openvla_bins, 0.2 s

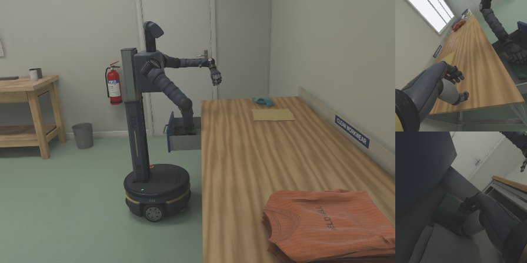R -79 12 2547, 4 67 74, -1 -74 67, 36, tips 15 21 125, 21 72 125, 4 72 125, -13 73 122, -28 75 109. L 142 -394 2680, 10 99 8, -21 -6 98, 34, tips 15 -23 124, 21 -71 125, 4 -71 125, -13 -72 122, -27 -74 109. Base. Camera 1490, -4 -94 -34

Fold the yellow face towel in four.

128 127 126 128 128 128 110 128 127 128 128 130 128 128 130 128 128 129 128 128 129 128 128 128 128 128 128 128 90 128 128 128 128 128 128 128 128 128 128 128 128 128 128 128 128 128 128
